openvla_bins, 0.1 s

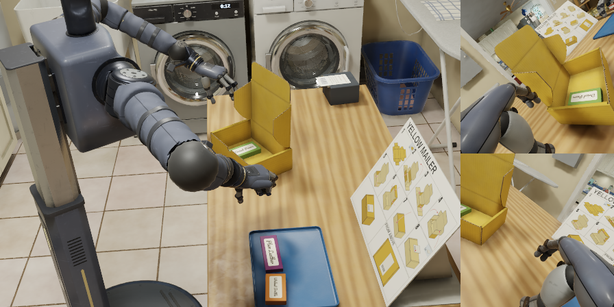R 65 105 1599, 6 63 78, 86 -43 28, 71, tips 15 4 124, 24 90 125, 7 90 126, -10 40 66, -21 39 59. L -24 -188 2014, 38 85 36, -81 12 58, 73, tips 15 -3 124, 24 -90 126, 6 -91 125, -10 -40 66, -21 -39 60. Base. Camera 1084, -7 -84 -55

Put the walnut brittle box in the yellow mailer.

129 133 121 125 133 132 190 128 128 128 128 128 128 128 128 128 128 128 128 128 128 128 128 128 128 128 128 128 193 128 128 128 128 128 128 128 128 128 128 128 128 128 128 128 128 128 128
